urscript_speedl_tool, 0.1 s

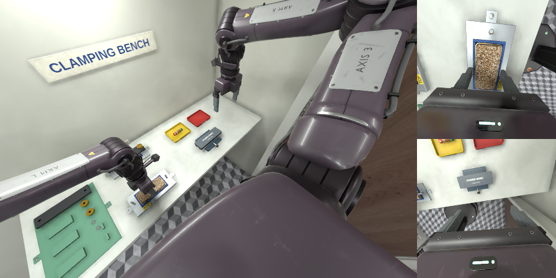R 78 384 512, 0 100 0, 74 0 67, 110. L -262 617 218, 0 100 0, 72 0 -70, 63. Base. Camera 661, 0 78 62, 100 0 0

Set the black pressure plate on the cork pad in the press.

speedl(in_tool([0.000, 0.000, 0.000, 0.00, 0.00, 0.00]), a=5) # right
rq_move(0) # right
speedl(in_tool([-0.125, -0.093, -0.127, 0.00, 0.00, 0.00]), a=5) # left
rq_move(108) # left
set_base([0.000, 0.000, 0.00])
